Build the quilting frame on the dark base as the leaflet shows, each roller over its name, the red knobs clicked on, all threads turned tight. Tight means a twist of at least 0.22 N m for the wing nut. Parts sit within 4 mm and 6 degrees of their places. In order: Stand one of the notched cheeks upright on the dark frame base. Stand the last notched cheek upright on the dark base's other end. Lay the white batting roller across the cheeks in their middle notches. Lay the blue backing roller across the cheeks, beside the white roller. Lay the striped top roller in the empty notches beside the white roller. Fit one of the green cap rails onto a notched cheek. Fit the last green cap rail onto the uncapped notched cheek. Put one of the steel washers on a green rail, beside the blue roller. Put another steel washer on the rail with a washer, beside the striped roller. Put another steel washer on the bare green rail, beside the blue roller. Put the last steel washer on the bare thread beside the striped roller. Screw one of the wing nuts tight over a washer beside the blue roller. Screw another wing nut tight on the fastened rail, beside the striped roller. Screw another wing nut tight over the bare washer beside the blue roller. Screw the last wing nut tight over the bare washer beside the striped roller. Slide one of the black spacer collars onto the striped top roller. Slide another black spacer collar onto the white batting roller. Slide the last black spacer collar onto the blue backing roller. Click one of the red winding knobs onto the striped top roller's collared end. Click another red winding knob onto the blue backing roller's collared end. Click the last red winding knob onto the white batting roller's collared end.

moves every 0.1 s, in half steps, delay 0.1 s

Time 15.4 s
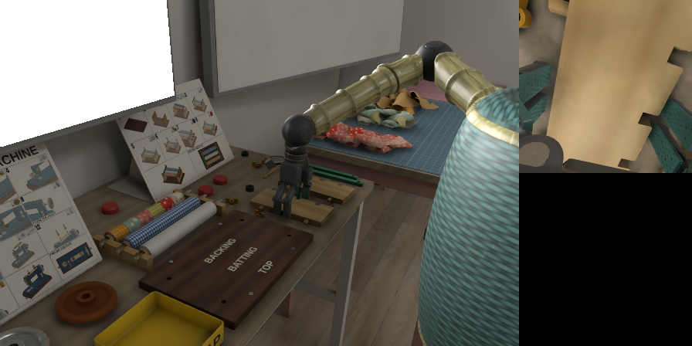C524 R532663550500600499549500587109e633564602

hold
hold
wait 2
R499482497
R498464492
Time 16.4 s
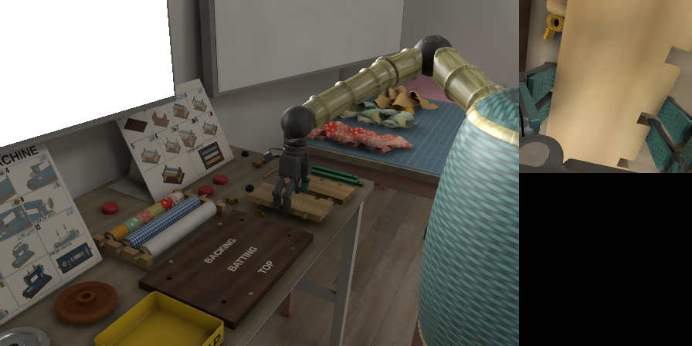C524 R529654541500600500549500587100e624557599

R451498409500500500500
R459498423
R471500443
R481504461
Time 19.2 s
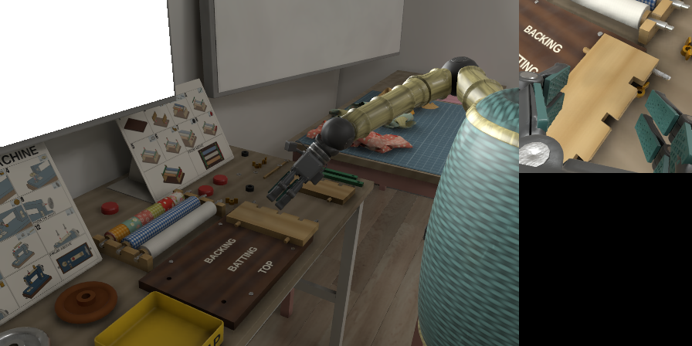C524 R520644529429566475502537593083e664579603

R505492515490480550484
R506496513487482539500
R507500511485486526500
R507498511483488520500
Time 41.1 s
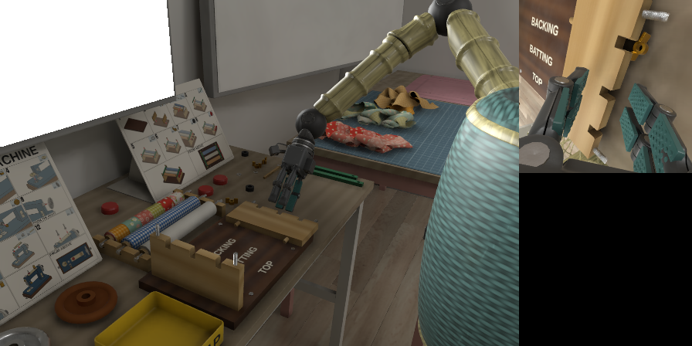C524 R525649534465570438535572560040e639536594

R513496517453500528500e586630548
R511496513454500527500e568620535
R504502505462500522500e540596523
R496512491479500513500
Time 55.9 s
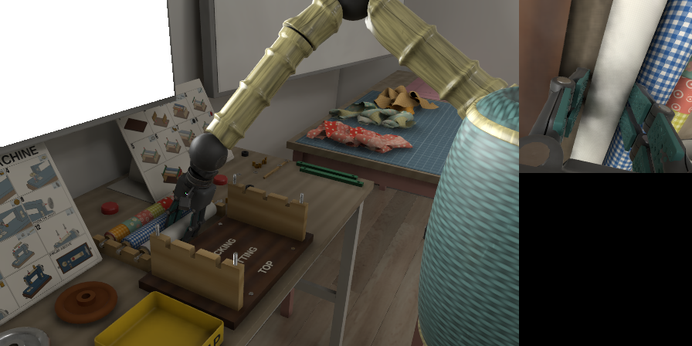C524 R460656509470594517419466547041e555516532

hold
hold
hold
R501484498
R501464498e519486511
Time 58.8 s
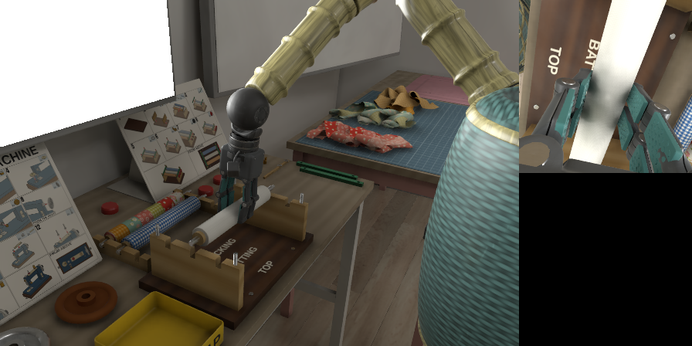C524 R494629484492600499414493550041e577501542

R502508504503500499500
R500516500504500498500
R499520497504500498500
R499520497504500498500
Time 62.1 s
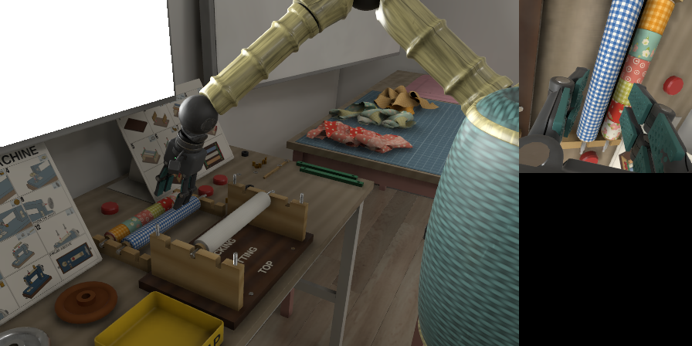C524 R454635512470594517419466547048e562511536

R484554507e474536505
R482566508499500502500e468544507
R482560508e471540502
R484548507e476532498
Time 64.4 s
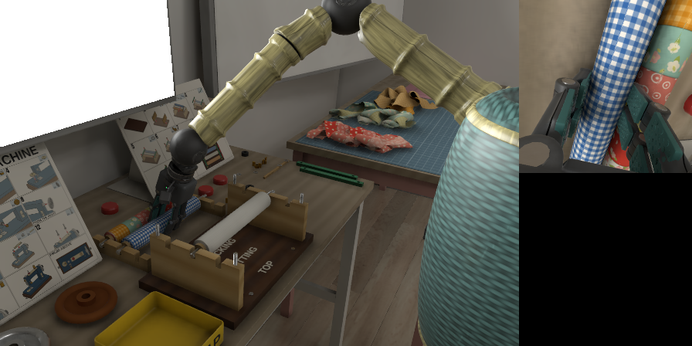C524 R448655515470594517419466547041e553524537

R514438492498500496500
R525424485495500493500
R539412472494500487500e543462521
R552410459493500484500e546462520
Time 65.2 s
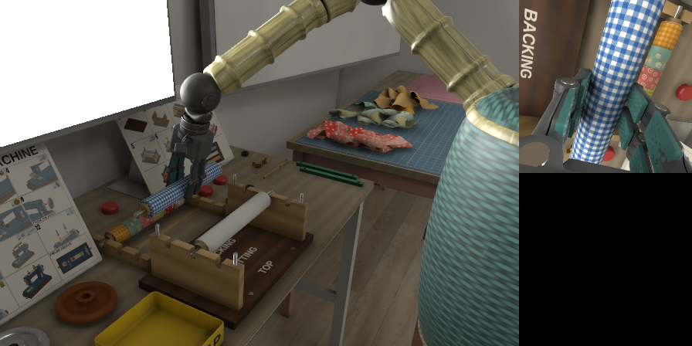C524 R466621500484598509415482550041e571505540

R574480448493500484500
R564514461492500486500
R542530476494500490500
R520532489497500494500
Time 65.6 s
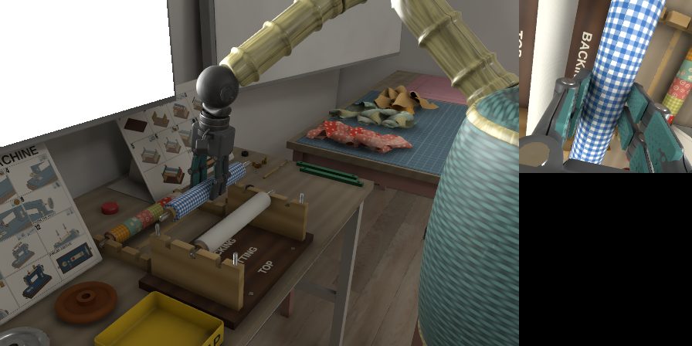C524 R479621492493600504414492550041e574503541

R506520497
hold
hold
hold
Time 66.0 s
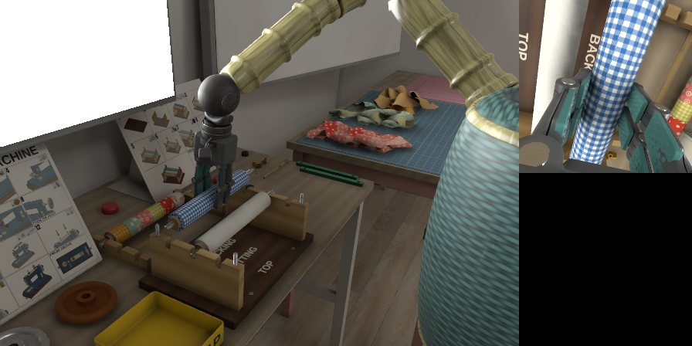C524 R480624491494600503414493550041e573505541

R501510498495500504500
R501520498492500507500
R502524501493500505500
R502520501e495516516
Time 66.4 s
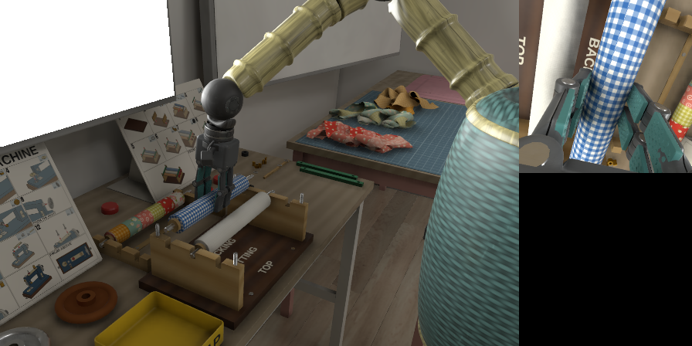C524 R480628491491600499414493551041e573507544

R502512501e497510510
R503504502e499502502
R503508502501500498500
R500516500505500496500
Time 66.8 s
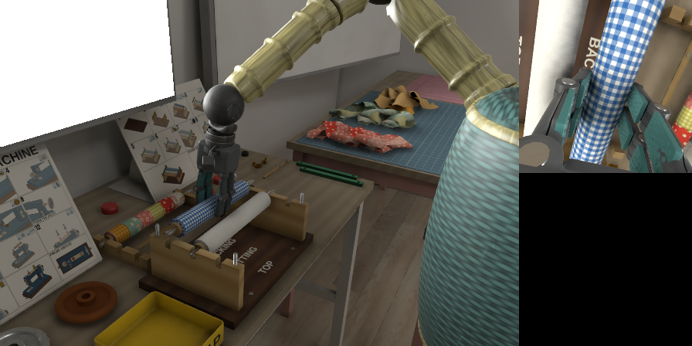C524 R481630492492600499414493550041e572508545

R499522497
R499520497504500498500
R501510498
hold
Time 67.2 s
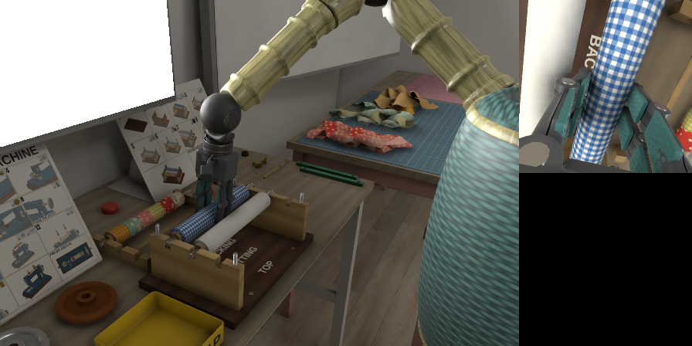C524 R481634492494600502414494550041e569509542

hold
hold
R500500500500500500510
R500500500500500500507
hold
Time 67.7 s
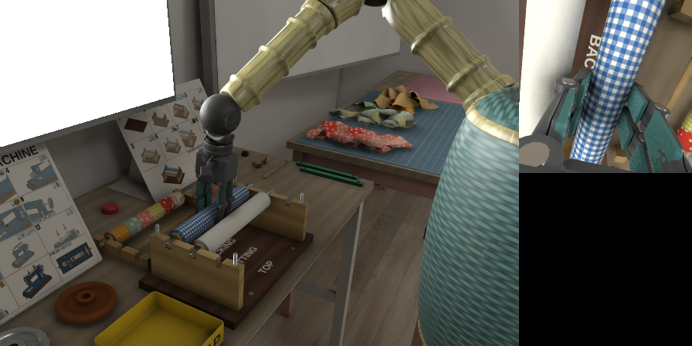C524 R481634491494600502414494550048e569509542

hold
R501490498
R501474498
R498458503501500503500
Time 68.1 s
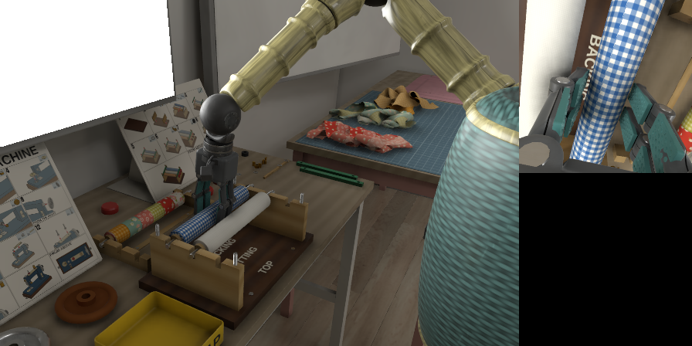C524 R481633491494600502414494550048e570508542

R487444511502500504500e524480502
R463446524505500507500e513488501
R434468542507500511500e493504496
R417496556509500512500e476516493
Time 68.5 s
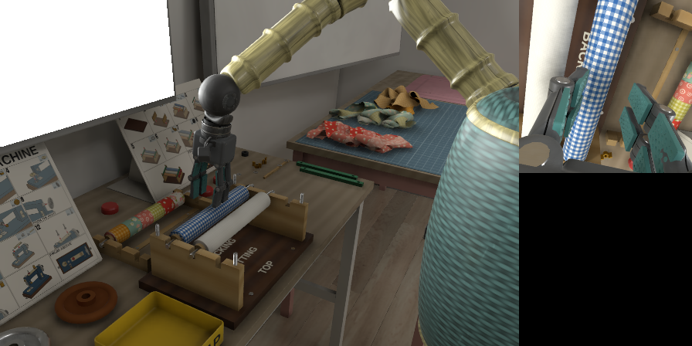C524 R475622495489599505414488550048e572505542

R412518560510500515500e467524490
R413528558511500518500e463528488
R417538558511500518500e462532489
R427538554510500515500e464530490
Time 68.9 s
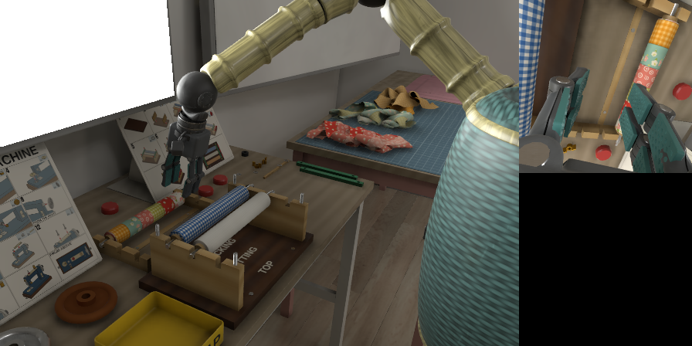C524 R456626508479597512416476549048e565512540

R439532550508500514500e470526492
R454526536507500511500e478522494
R474526522e481520496
R486522508
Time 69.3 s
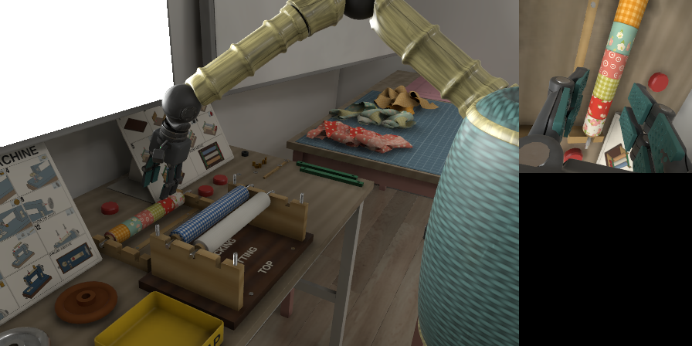C524 R444633518471594517418467547048e559518540

R495510501
hold
hold
R496518502
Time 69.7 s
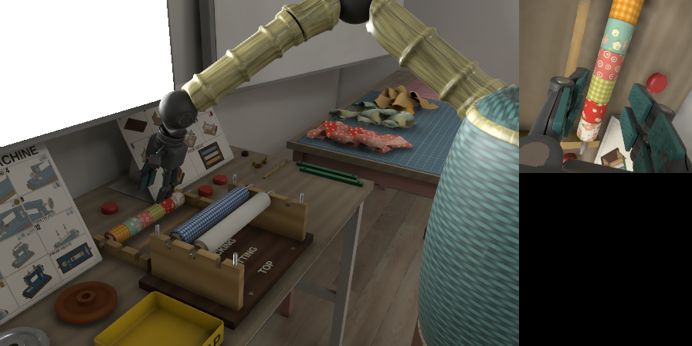C524 R443635519471594517418466547048e558519539

R492538507499500502500
R485556510
R481562512e473544503
R481560509e475544504
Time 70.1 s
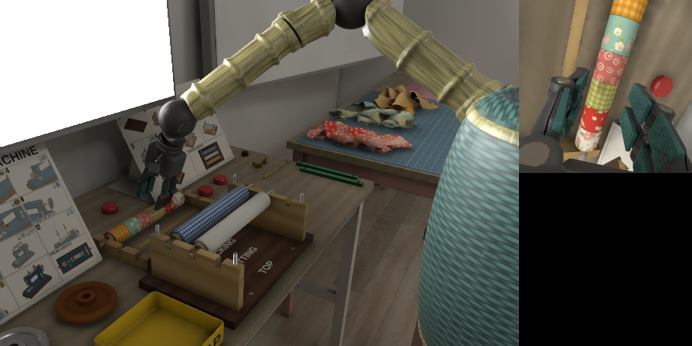C524 R440644520470594516419466547048e553526539

R486550508
R489538507
R491528504
R495516501
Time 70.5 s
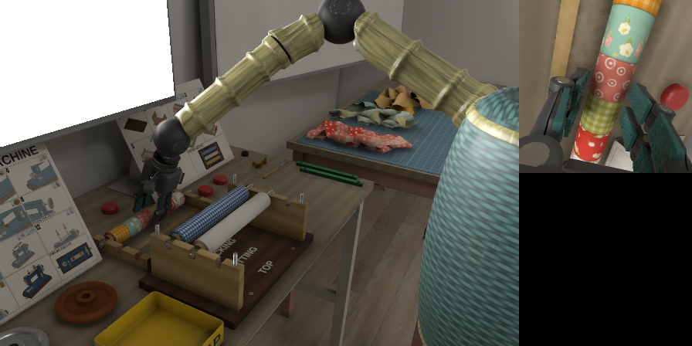C524 R437655522470594517419466547048e549532539

R497504501
hold
R500500500500500500481
hold
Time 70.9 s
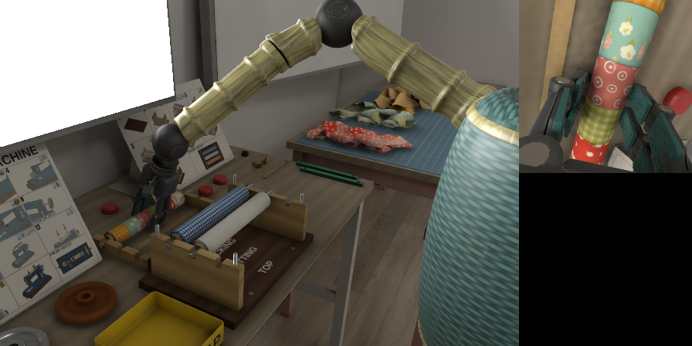C524 R437656522470594517419466547048e549533539

hold
hold
hold
hold
R501480498
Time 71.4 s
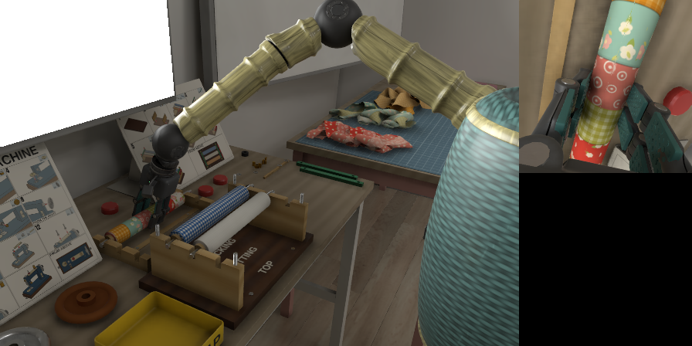C524 R437656522470594517419466547041e549533539

R504460498
R517442487e525464505
R535432472
R555430458498500499500
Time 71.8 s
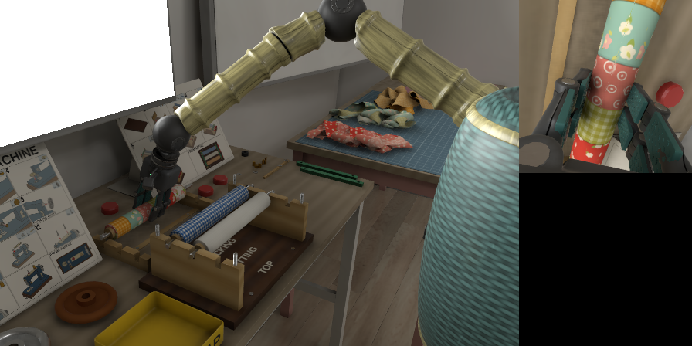C524 R438649521470594517419466547041e552528539

R569432445498500496500
R576432440499500495500e549432492
R576432440496500491500
R574430444493500489500
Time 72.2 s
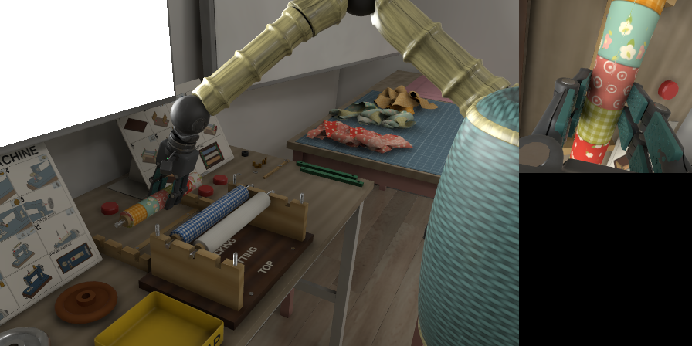C524 R454632509472595515418468547041e565509537

R574430444492500486500
R582438443491500483500e547466511
R589452443491500483500e545472517
R597476445491500483500e540476514
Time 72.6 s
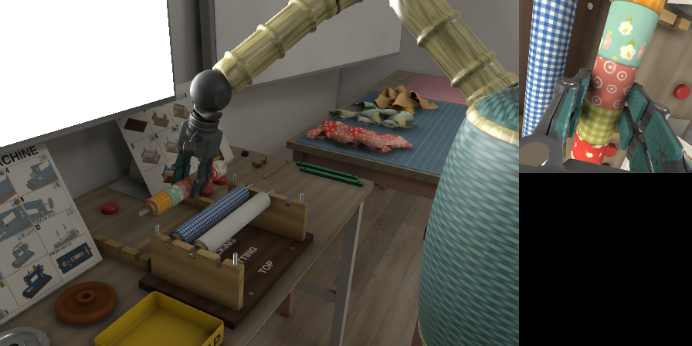C524 R472618496481598510415479549041e576500538

R601496446493500484500e534478509
R602510444494500487500
R598514444494500490500
R587518446495500493500e518482492
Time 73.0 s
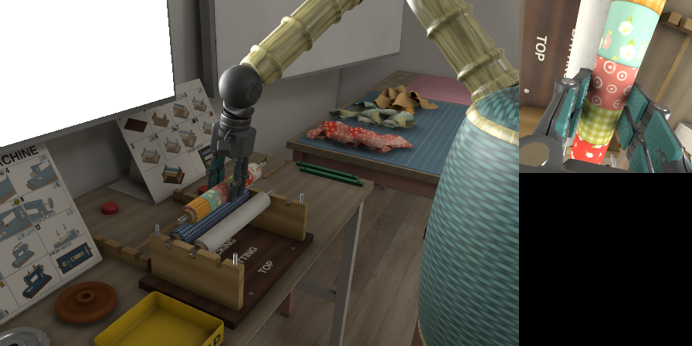C524 R491617486490599506414488550041e581495539

R572518452e511488490
R547524467498500496500e499496490
R522526485
R507518495
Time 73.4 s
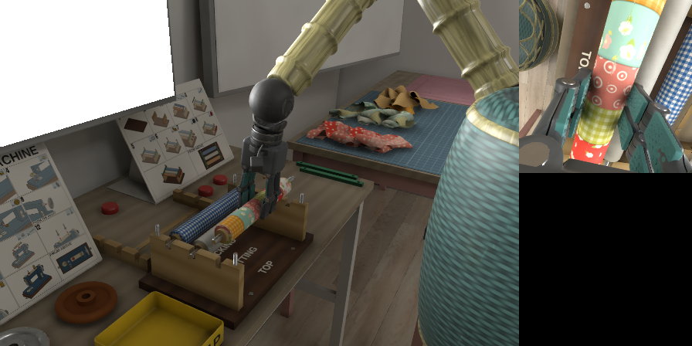C524 R507622476493600504414492550041e583492536

hold
hold
hold
R500508500496500502500
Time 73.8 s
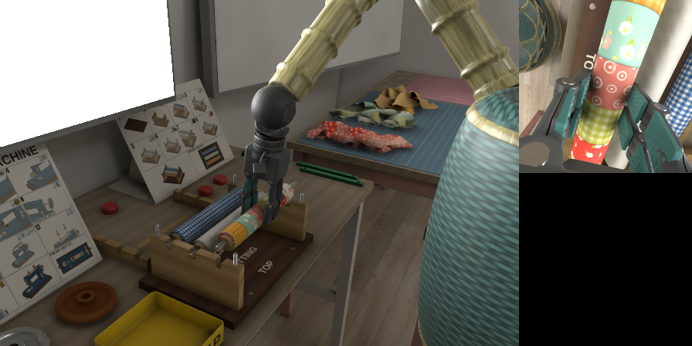C524 R507624476494600503414493550041e583492536

R500516500493500505500
R502520501493500505500
R502518501
R502512501
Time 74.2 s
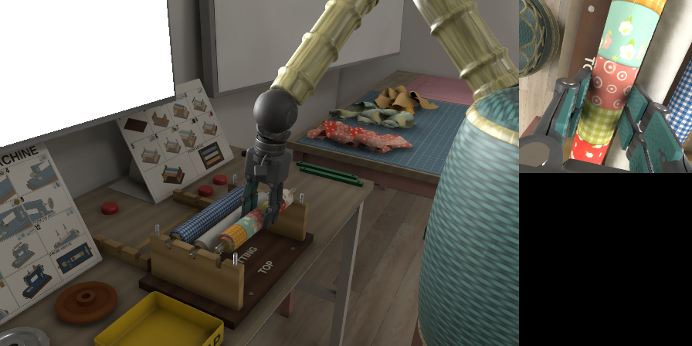C524 R507628476491600499414493551041e582494538

R502506504
R502508504503500499500
R500516500505500496500
R499520497505500496500
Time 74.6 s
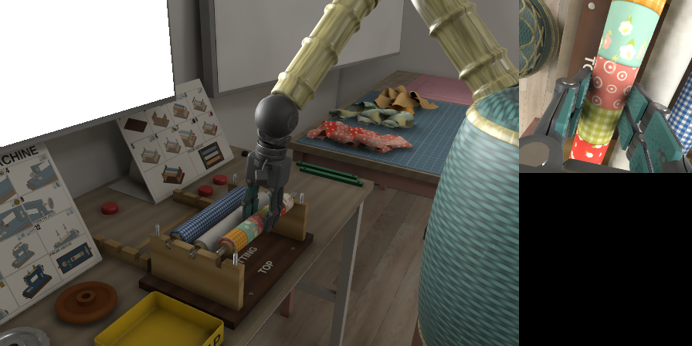C524 R508630477491600500414493550041e580495536

R499520497
R501512498
hold
hold
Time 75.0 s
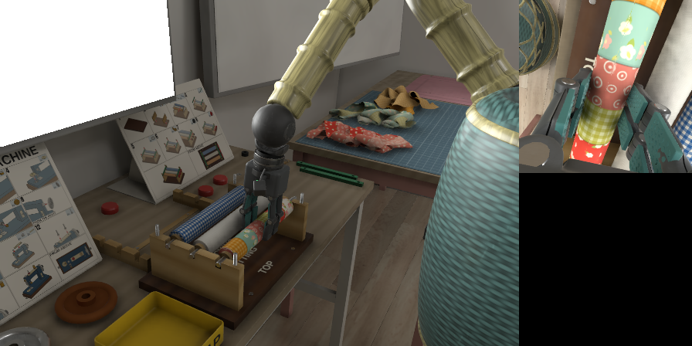C524 R508634476493600502414493550041e578495534

hold
R500500500500500500510
R500500500500500500507
R499498497
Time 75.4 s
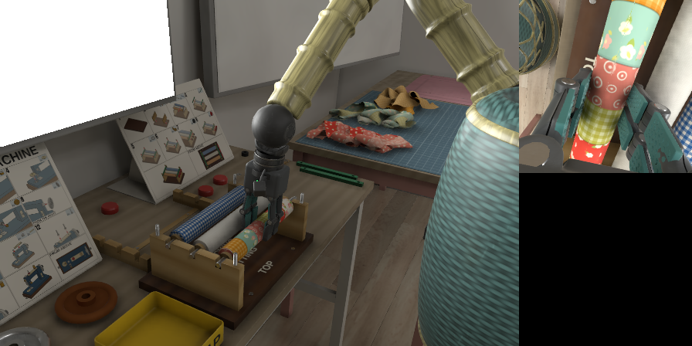C524 R508634476493600502414493550043e578495534

Re500504507
R500496500
R502484501
R503466502500502500500
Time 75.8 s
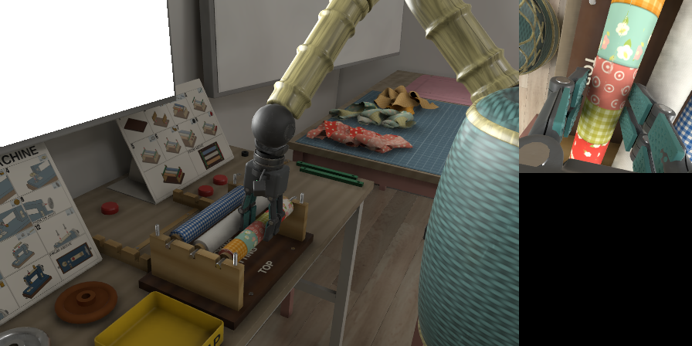C524 R507634476493600502414493550048e578496535

R513454514500508500500
R524450535500516500500
R536458561499526497500e570480539
R546466580498534496500
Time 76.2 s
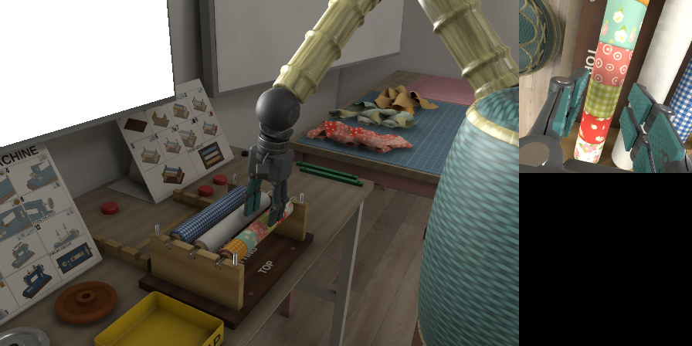C524 R511623482493600503419493558048e591490540

R551474592498538496500
R554476594498540496494e590488541
R554482594498540496500e588494540
R554490598498540496500e584496535
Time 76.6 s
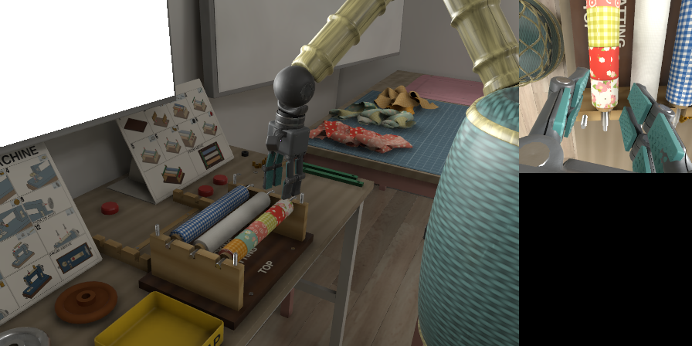C524 R523618501496600501439497579042e611488550

R554500598499538497500e578500534
R552506597500536496494e572504531
R552512597500536496500e567508528
R552514597499536497500
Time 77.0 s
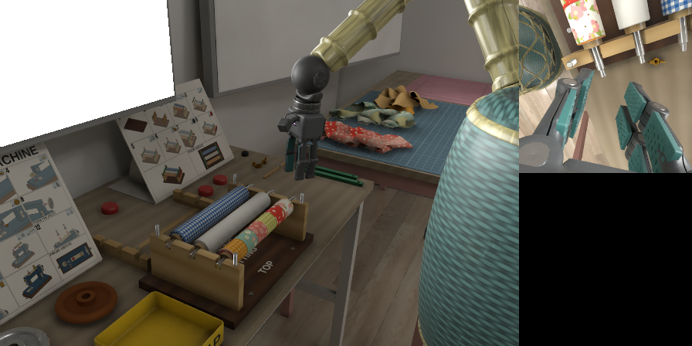C524 R534618523499600500463499593036e628489558

R554516598501534498500
R554514598501534498493e565510519
R555514597501532498500e564514521
R555514597501530498495e562514517
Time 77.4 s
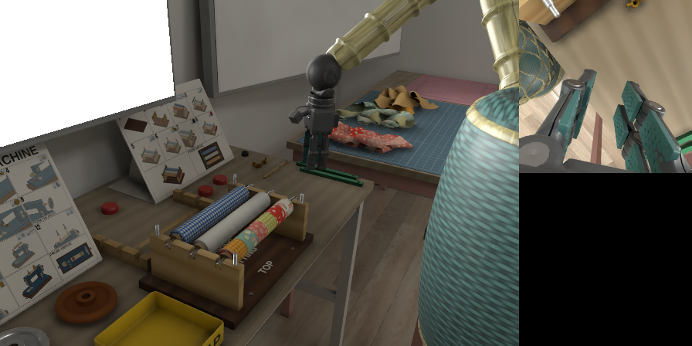C524 R546621545499600499489501599029e644492563

R557514596503530499500e561514515
R557514596503530499500e560514512
R556514598503530499500e557516510
R556514598501528498500e552516510
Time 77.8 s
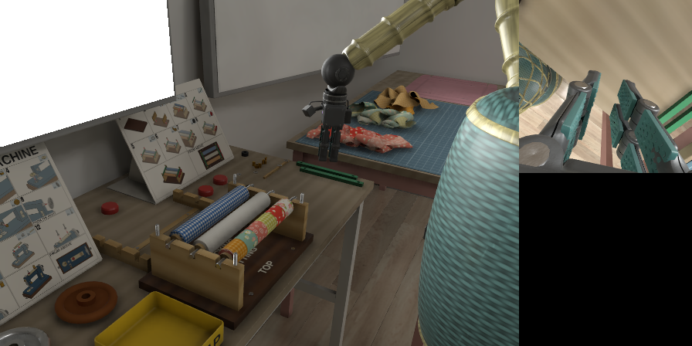C524 R559625566499600499512501599024e658496567

R557514596501528498500e549516508
R557514596504530498500e546516508
R556512595504528498500e543518506
R555512592503526499500e536516505
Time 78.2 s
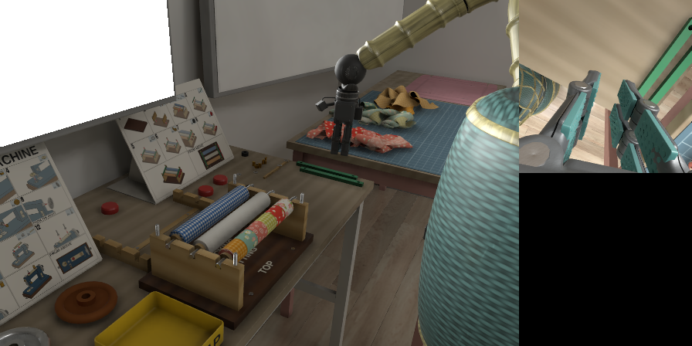C524 R572628587500600499533501594024e670501570

R548510581501524498500e529514505
R540510567501520498500e520510505
R525516545503514499500e506508506
R512518523e497506505
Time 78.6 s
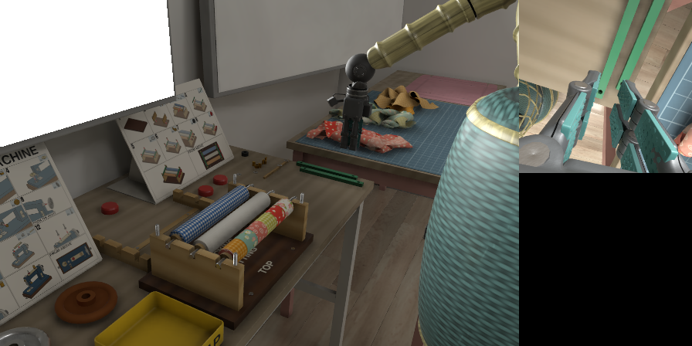C524 R581631603500600499548501588024e675505572

R505512507503502499500
hold
hold
hold
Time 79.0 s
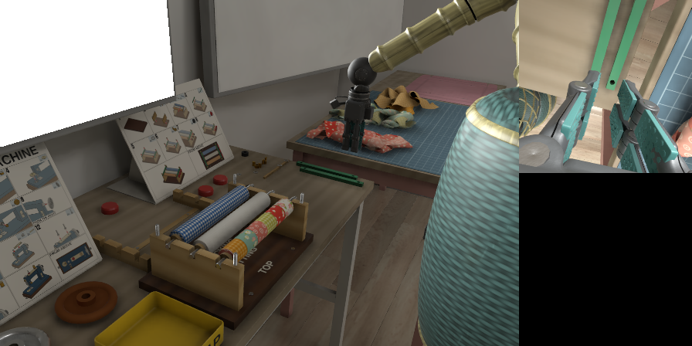C524 R582633605500600500550500587024e675505572

R490512501
R480526502
R467542504
R459552506498500499500e442524531
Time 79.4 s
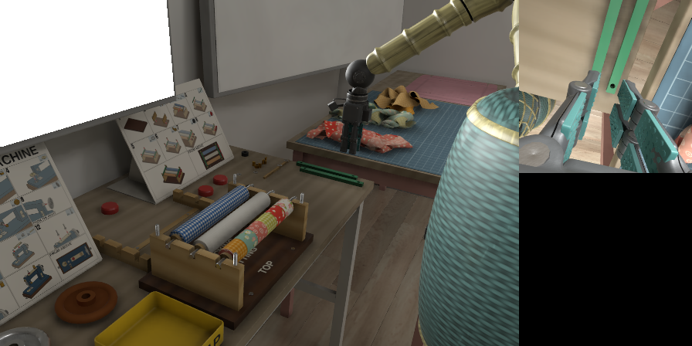C524 R580637605500600500550500587024e668506574

R455560506e436530534
R455564506e433530531
R466558503e445526523
R481548501e462522517
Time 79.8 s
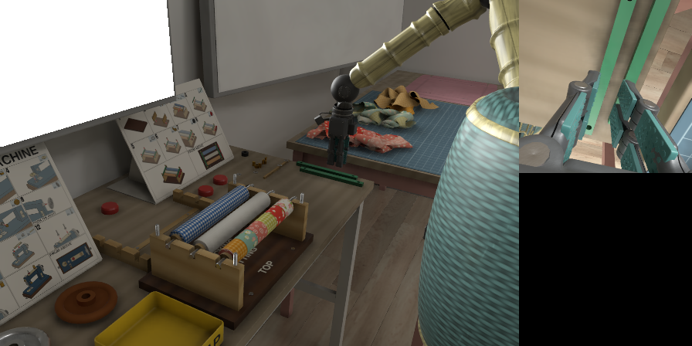C524 R570651607501600499550500587024e654513581

R493538500e476518514
R497530501e485514510
R498516499e494508506
hold
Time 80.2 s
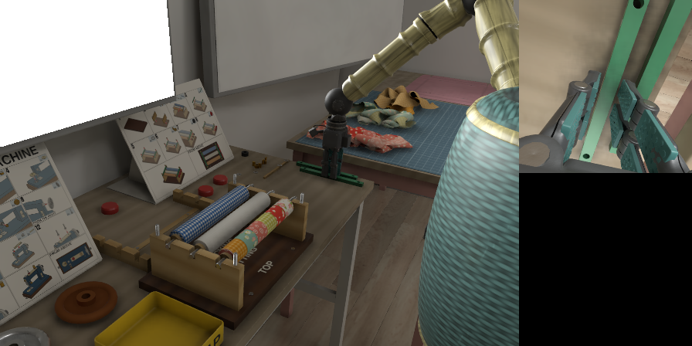C524 R569659607501600499550500587024e650516583

R501498498
R501500498500500500486
hold
hold
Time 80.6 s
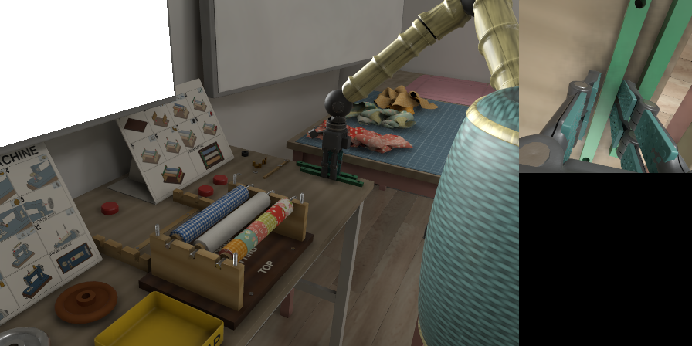C524 R569659607501600499550500587017e650516583

hold
hold
hold
R500482500
R499462497
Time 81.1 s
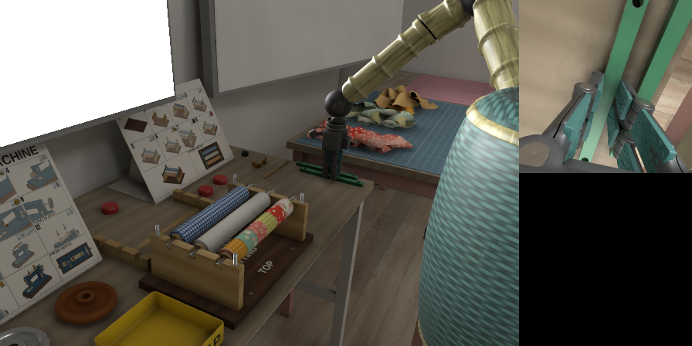C524 R569658607501600499550500587017e651515583

R494444487
R486436473e513468478
R470444448e492466474
R457460424e469462470
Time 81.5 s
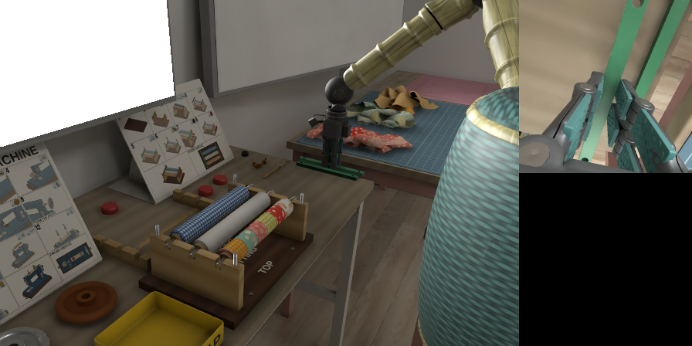C524 R565645601500600499550500587017e652508578

R448466410e455460469
R449466405e454462468
R449466405e453464466
R447468404e453466466
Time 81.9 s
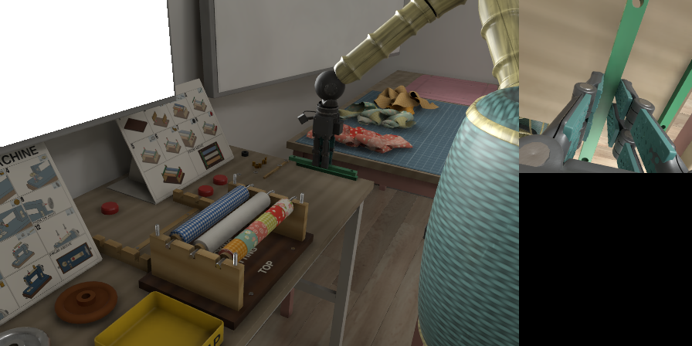C524 R554638580501600500550500587017e642499570

R446466406e454468464
R446466406e452470463
R449466405e455472462
R448464407e454472459
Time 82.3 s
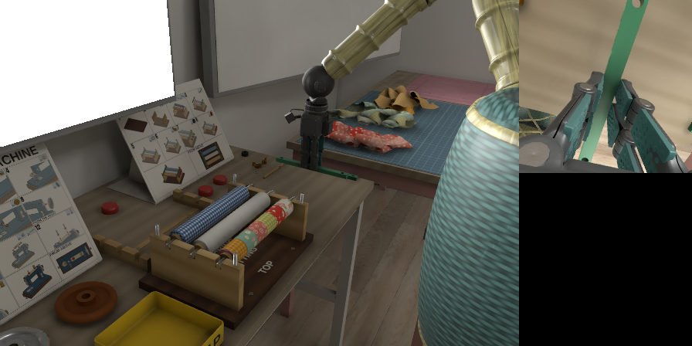C524 R543631560501600500550500587017e631491561

R448464407e454474459
R448464407e455476458
R448464407e455478455
R446464406e455480455
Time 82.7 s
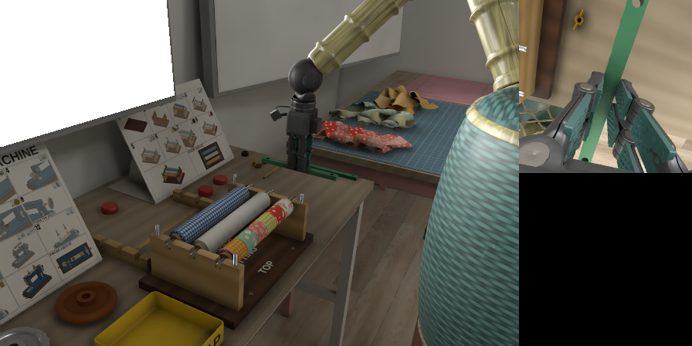C524 R533624542501600500550500587017e622486553

R447466404e453482454
R449470405e453484454
R447476404e449486452
R446482402e444490449
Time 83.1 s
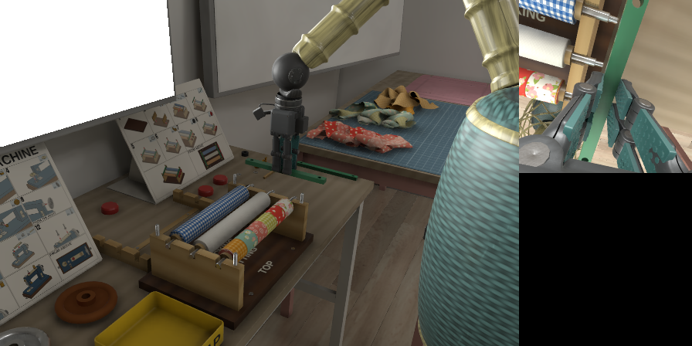C524 R520616518501600500550500587017e609481538

R446488402e442492448
R448492403e442496445
R446494402499500502500e442500445
R446496402e440504444
